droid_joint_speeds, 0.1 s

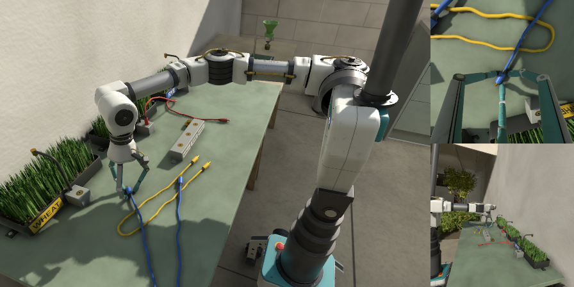R joints 96 -4 -92 55 -90 81 -169, 612 206 14, 7 10 -99, 66 74 12, 31, tips 0 -22 199, 19 11 199, -19 11 199. Torso joints 271. Base. Camera 175 612 666, 26 -72 -65, -94 -35 2

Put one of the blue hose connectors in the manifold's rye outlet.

[-0.01, -0.01, -0.01, 0.02, -0.01, -0.01, 0.03, 0.89, 0.000, 0.049, -0.019, -0.050, -0.030, -0.020, 0.050, -0.030, -0.020, 0.000, 0.000, 0.000, 0.00]
